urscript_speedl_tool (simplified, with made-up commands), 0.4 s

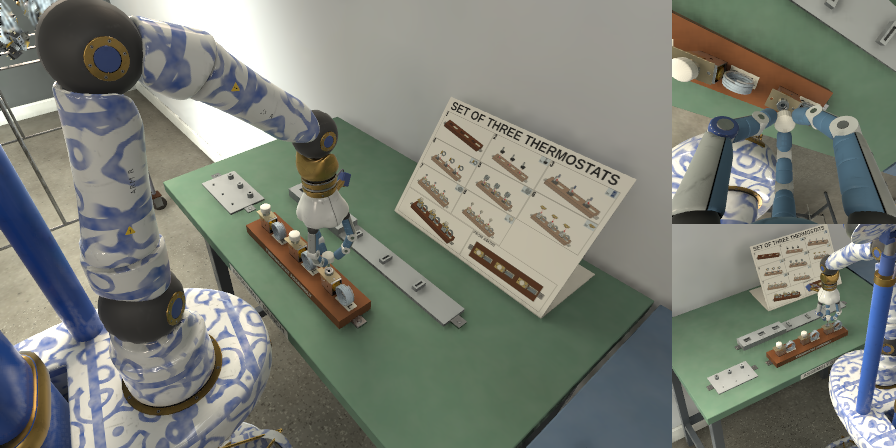R -27 593 611, 5 100 -3, 55 -5 -83, 20, tips 0 -17 147, 16 9 146, -15 9 147. Base. Camera 1559, -1 65 76, 100 2 0

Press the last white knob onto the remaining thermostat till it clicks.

speedl(in_tool([0.001, -0.001, 0.015, 0.00, 0.00, 0.00]), a=5)
rq_move(247)
set_thumb([0.000, 0.000, 0.000])
set_index([0.000, 0.000, 0.000])
set_middle([0.000, 0.002, 0.000])
set_base([0.000, 0.000, 0.000])
